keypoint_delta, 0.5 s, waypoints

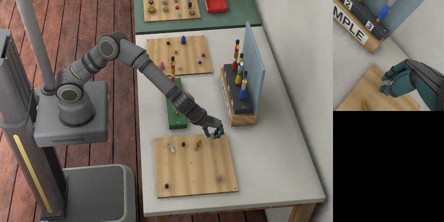R 133 1241 998, 0 100 -1, 100 0 -1, 10, tips 13 27 105, 20 49 106, 6 51 105. Base. Camera 1286, -2 74 67, 100 3 0

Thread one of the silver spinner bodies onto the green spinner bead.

R448402580510500502489500502t501505499i499498499m500498499 B500500500
